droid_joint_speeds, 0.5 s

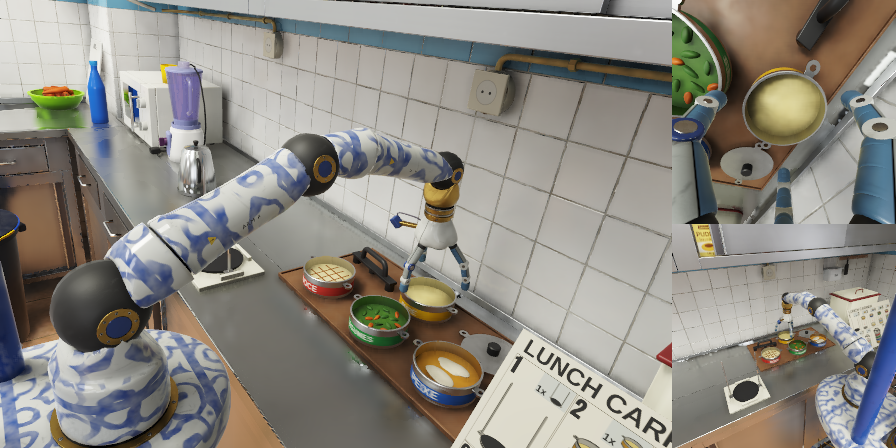R joints -6 59 -11 45 10 70 0, 716 19 100, 10 0 -99, 99 -4 10, 138, tips 0 -77 146, 67 38 147, -67 38 147. Torso joints 592. Base. Camera -12 -524 600, 57 71 -41, 80 -59 10

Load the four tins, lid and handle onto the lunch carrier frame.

[0.01, 0.16, 0.03, -0.02, 0.00, -0.14, -0.04, 0.03, 0.000, 0.000, 0.000, 0.000, 0.000, 0.000, 0.000, 0.000, 0.000, 0.000, 0.000, 0.000, 0.000]
